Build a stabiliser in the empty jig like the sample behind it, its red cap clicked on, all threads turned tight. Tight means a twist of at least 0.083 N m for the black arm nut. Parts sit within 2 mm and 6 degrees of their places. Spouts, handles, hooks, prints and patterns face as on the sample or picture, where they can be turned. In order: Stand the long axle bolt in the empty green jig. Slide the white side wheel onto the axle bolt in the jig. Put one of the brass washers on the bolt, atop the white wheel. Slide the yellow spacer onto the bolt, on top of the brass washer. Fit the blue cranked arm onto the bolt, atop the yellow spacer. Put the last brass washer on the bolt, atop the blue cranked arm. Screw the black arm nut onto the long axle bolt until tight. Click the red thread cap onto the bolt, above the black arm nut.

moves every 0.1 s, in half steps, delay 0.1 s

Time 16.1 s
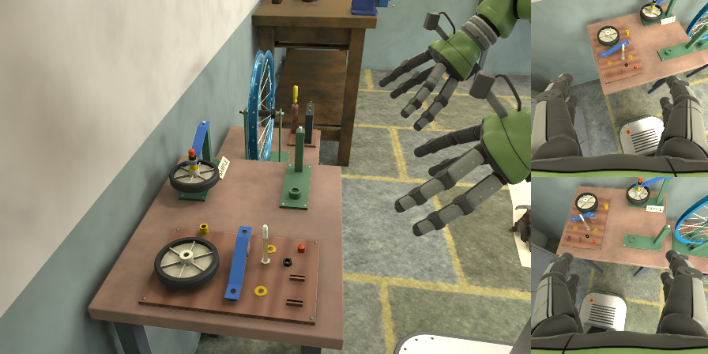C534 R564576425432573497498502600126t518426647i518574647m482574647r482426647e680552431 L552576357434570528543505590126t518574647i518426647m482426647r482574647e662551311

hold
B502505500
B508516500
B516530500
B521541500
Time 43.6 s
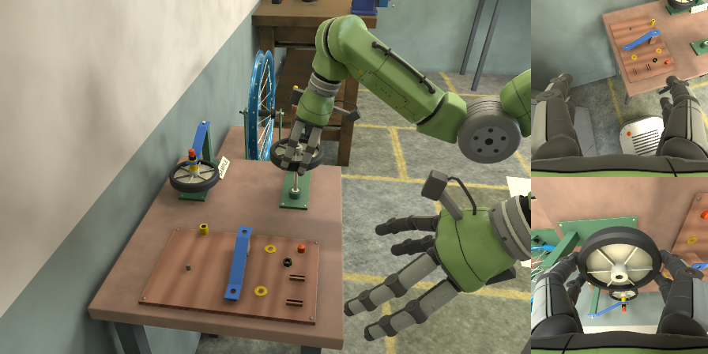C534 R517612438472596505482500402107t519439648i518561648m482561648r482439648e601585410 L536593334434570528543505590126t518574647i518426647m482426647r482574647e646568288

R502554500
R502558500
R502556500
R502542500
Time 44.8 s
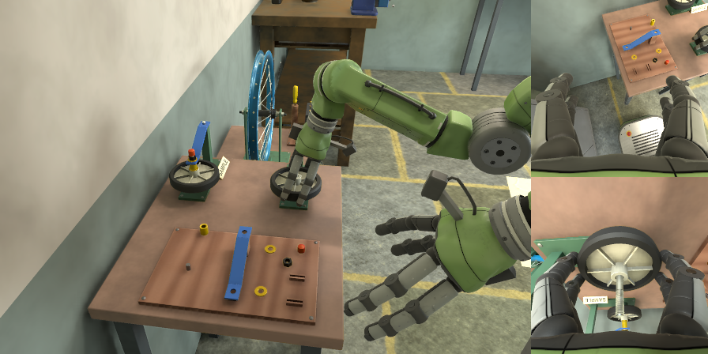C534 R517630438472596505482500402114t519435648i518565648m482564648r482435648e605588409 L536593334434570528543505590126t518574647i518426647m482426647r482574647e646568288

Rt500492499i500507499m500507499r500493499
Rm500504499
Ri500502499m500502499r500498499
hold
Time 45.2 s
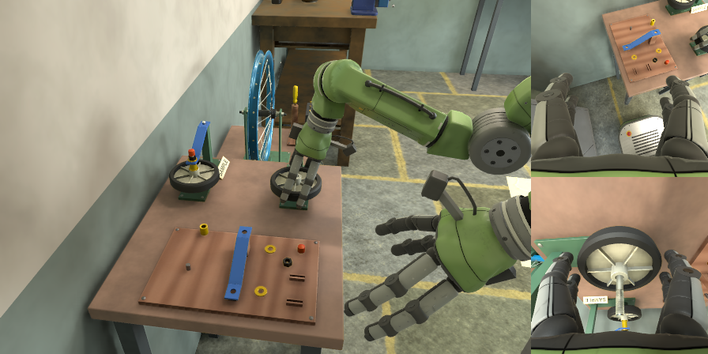C534 R517630438472596505482500402126t519426647i518573647m482573647r482427647e605588409 L536593334434570528543505590126t518574647i518426647m482426647r482574647e646568288

hold
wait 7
R500480500500498502500t500503500i500498500m500497500r500503500
R500458498501498504500t500509500i500492500m500492500r500508500
R499434492501496506500t500512500i500489500m500489500r500512500
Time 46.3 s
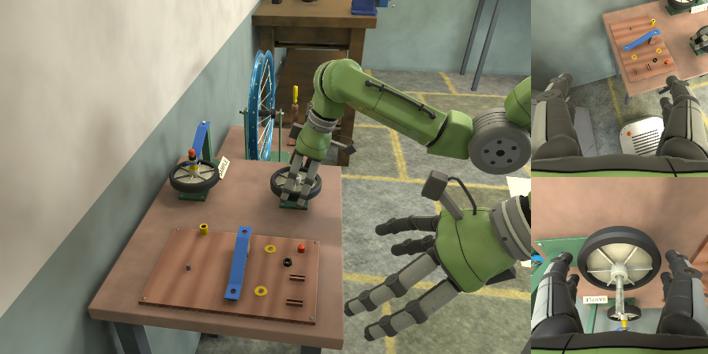C534 R517627438470595505483500401126t519428647i518572647m482572647r482428647e605588409 L536593335434570528543505590126t518574647i518426647m482426647r482574647e646568288

R498422484501496508500t500511499i500490499m500489499r500511499
R492422471501496510500t500508499i500490499m500490499r500511499
R486434456501494510500t500506500i500490500m500489500r500511500
R479454436501494508500t500505500i500488500m500488500r500512500
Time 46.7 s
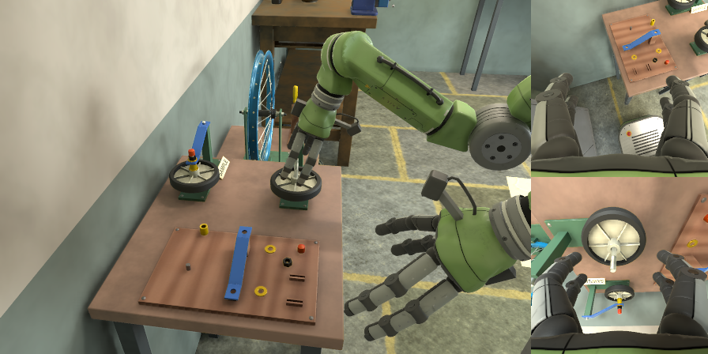C534 R516612433464593505485500401101t519441646i518558647m482558646r482443646e604585409 L536593334434570528543505590126t518574647i518426647m482426647r482574647e646568288

R473472421499494508500t500505500i500488500m500488500r500513499
R469496409499494510500t500507500i500489497m500488496r500512495
R466512402500494512500t500508500i500488492m500488491r500512490
R466522400500494512500t500509500i500487486m500487485r500513485
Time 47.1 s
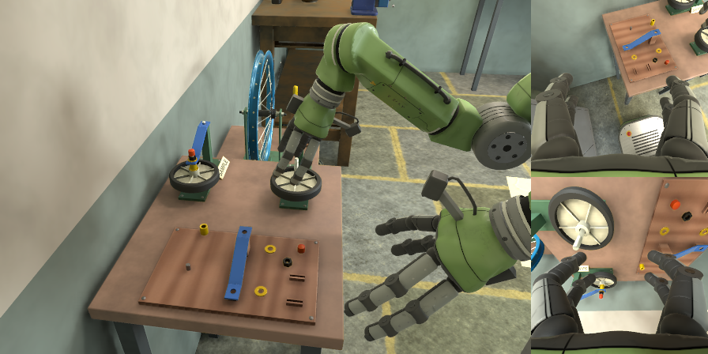C534 R509607416458591505490500401080t519448647i518544645m482543645r482458644e604585406 L536593334434570528543505590126t518574647i518426647m482426647r482574647e646568288

R469530403500494512500t500509497i500488487m500489488r500511489
R475544419501494510500t500509493i500490491m500490492r500511493
R479558438501494508500t500509489i500491496m500497497r500503498
R487572461t500512487i500498499m500497499r500504499
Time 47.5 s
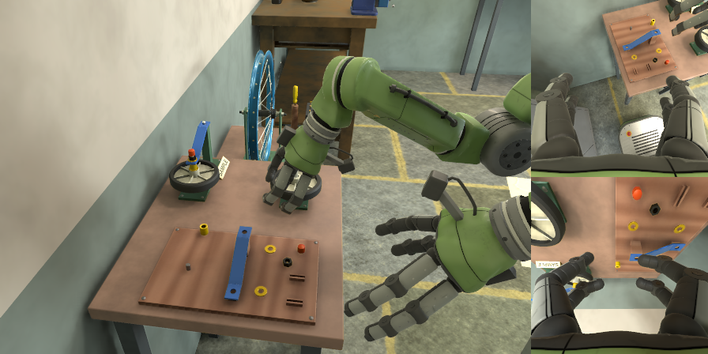C534 R503615397452587504494501400053t519460642i518529631m482529631r482472631e605587405 L536593334434570528543505590126t518574647i518426647m482426647r482574647e646568288

R493580479t500511491i500496500m500496500r500503500
R499570492t500509495i500498500
R500550498t500505499i500499500m500499500r500501500
R500528500t500497502i500495498m500495498r500505498
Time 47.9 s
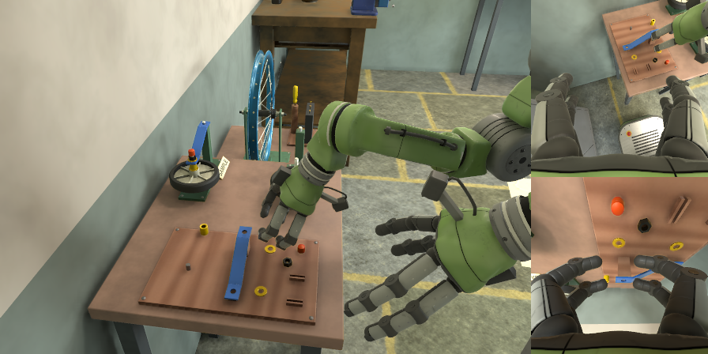C534 R501629393451587503495501400036t519473631i518525631m482525631r482475631e607589405 L536593334434570528543505590126t518574647i518426647m482426647r482574647e646568288

R500512502t500502500i500499500m500499500r500501500
R502504502
Rt500504498r500498501
Ri500501500
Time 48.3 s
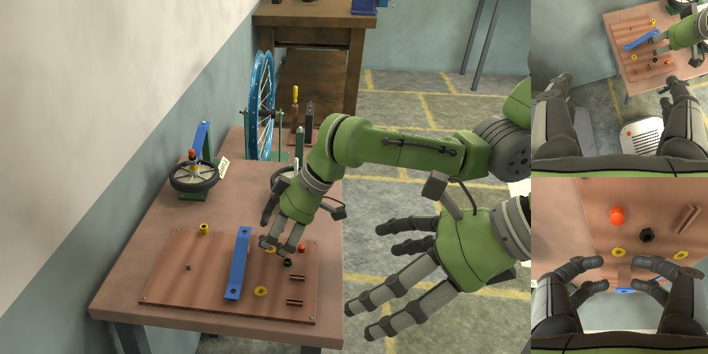C534 R501632393450587503495500400033t519475631i518524631m482524630r482477630e607590405 L536593334434570528543505590126t518574647i518426647m482426647r482574647e646568288

hold
hold
R490512501
R482526502t500503500i500497500m500497500r500503500
R480530503t500505500i500495500m500495500r500505500
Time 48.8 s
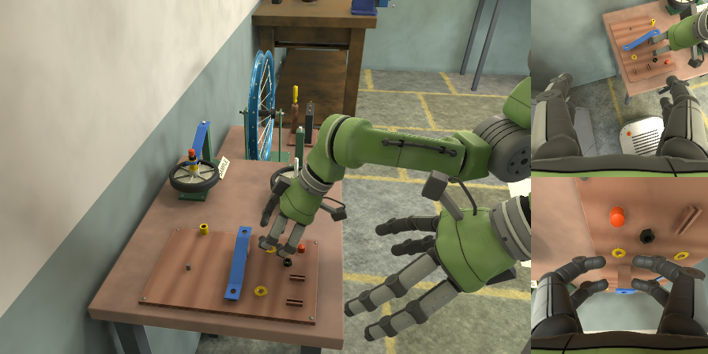C534 R500634393450587503495500400032t519476630i518524630m482524631r482476631e606590405 L536593334434570528543505590126t518574647i518426647m482426647r482574647e646568288

R484524502m500495500
R492514501t500503500i500495500m500495500r500505500
Rt500502500i500495500m500495500r500505500
Rm500495500r500505500
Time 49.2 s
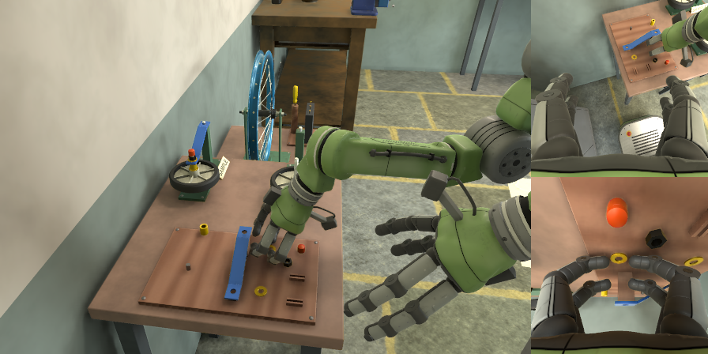C534 R497638393450587503495500400022t519481630i518519630m482518631r482481631e604590404 L536593334434570528543505590126t518574647i518426647m482426647r482574647e646568288

Rt500503500i500496500m500495500r500505500
Rt500503500i500496500m500495500r500505500
Rt500504501i500496501m500495500r500505500
Rt499500500i500499500m500499499r500501499
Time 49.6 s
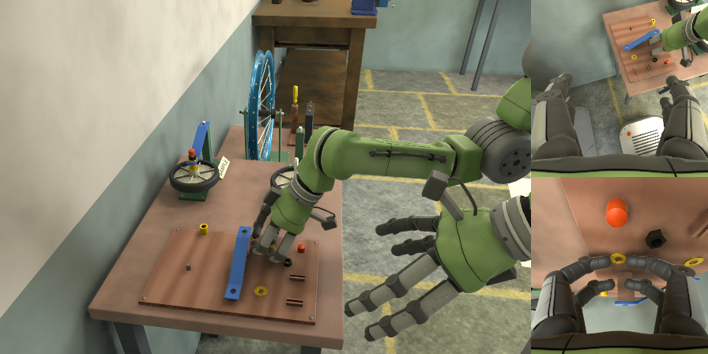C534 R497638393450587503495500400016t519483630i518515630m482513631r482487631e604590404 L536593334434570528543505590126t518574647i518426647m482426647r482574647e646568288

Rt500502498i500494497m500496497r500504497
Rt500505496i500491494m500493495r500507495
Ri500490494m500492495
R500498502t500508497i500489495m500493497r500507497
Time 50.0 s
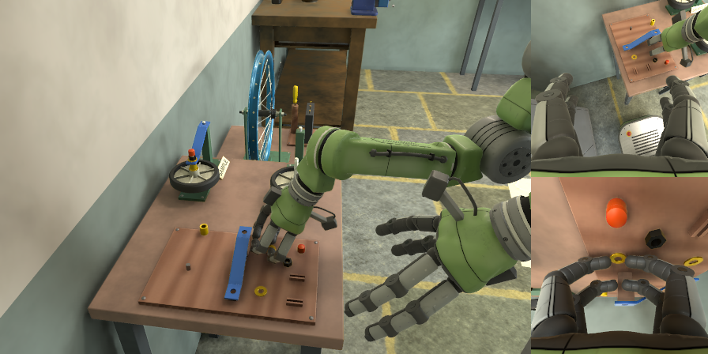C534 R497638393450587503495500400016t518483630i518515630m482507627r482492627e604590404 L536593334434570528543505590126t518574647i518426647m482426647r482574647e646568288

R503482504500506500500i500488495
R503464508498512500500i500490496m500497500r500503500
R507448523498516502500t500505498i500493497m500500501r500500501
R514442543500520500500t500504498i500494497m500501501r500499501
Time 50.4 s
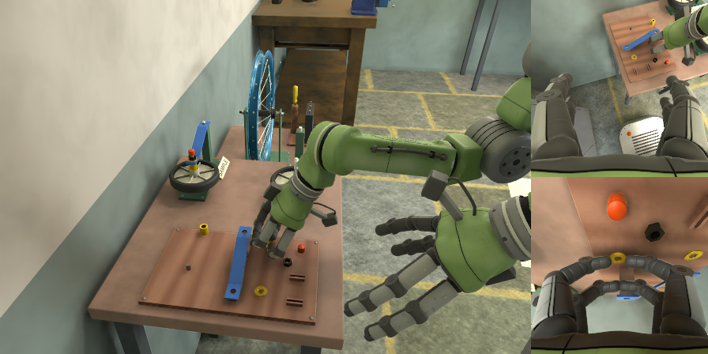C534 R498633394451587505489500401016t518483631i518515631m482506628r482493628e604589404 L536593334434570528543505590126t518574647i518426647m482426647r482574647e646568288

R523442563502524500500i500493496e509500505
R527444579500528500500t500505497i500492496m500499499r500501499e511500505
R528444589500530500500t500506497i500491495m500497498r500503498e509496505
R529442591500532498500i500490495m500496498r500504498e503492506
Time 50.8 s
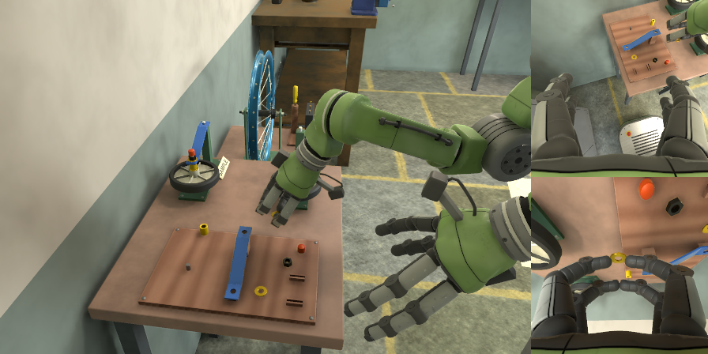C534 R502621409452587514472499404016t518483631i518515631m482507628r482492628e606589406 L536593334434570528543505590126t518574647i518426647m482426647r482574647e646569288

R529444591502532498500t500507496i500489494m500496498r500504498e495494505
R528444589502532500500i500488493m500495497r500505497
R526446585502530500500t500508496
R525452577500526500500
